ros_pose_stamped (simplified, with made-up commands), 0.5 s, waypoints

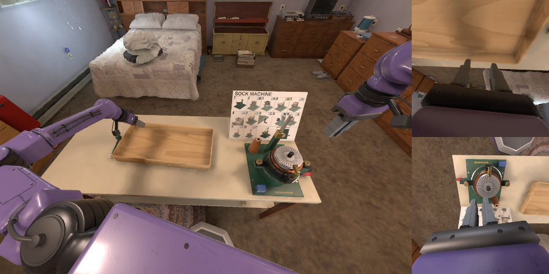R 509 -269 1150, 0 1 -100, -45 89 0, 14. L 517 551 910, 46 -6 -89, 4 100 -5, 44. Base. Head 18 52. Camera 122 23 1479, 58 19 -79, 31 -95 0
right_pose: {position: {x: 0.5092, y: -0.2692, z: 1.1503}, orientation: {x: -0.233, y: 0.972, z: 0.003, w: 0.001}}
right_gripper: {position: 0.0140}
left_pose: {position: {x: 0.5168, y: 0.5513, z: 0.9100}, orientation: {x: 0.012, y: 0.971, z: -0.030, w: 0.235}}
left_gripper: {position: 0.0439}
base: {forward: 0.0000, left: 0.0000, turn_left: 0.000}
head: {pan: 0.312, tilt: 0.909}

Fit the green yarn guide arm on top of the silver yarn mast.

right_pose: {position: {x: 0.5092, y: -0.2691, z: 1.1503}, orientation: {x: -0.233, y: 0.972, z: 0.002, w: 0.001}}
left_pose: {position: {x: 0.4294, y: 0.7292, z: 0.8775}, orientation: {x: -0.169, y: 0.977, z: 0.023, w: 0.130}}
